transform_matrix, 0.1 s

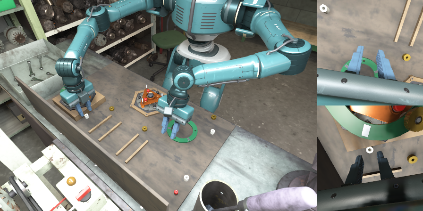R 612 -229 60, -1 -1 -100, -99 14 1, 29. L 554 126 91, 29 -3 -96, -10 -99 0, 28. Base. Camera 932 313 650, -60 -36 -71, -52 86 0
right matrix: -0.144 -0.989 -0.007 0.612 -0.989 0.144 -0.006 -0.229 0.007 0.006 -1.000 0.060; gripper: 0.029
left matrix: 0.951 -0.102 0.292 0.554 -0.098 -0.995 -0.030 0.126 0.293 0.000 -0.956 0.091; gripper: 0.028
base: 0.000 0.000 0.000

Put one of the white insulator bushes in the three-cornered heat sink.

right matrix: -0.144 -0.990 -0.008 0.612 -0.990 0.144 -0.007 -0.228 0.008 0.007 -1.000 0.060
left matrix: 0.964 -0.094 0.247 0.584 -0.091 -0.996 -0.022 0.168 0.248 -0.001 -0.969 0.082
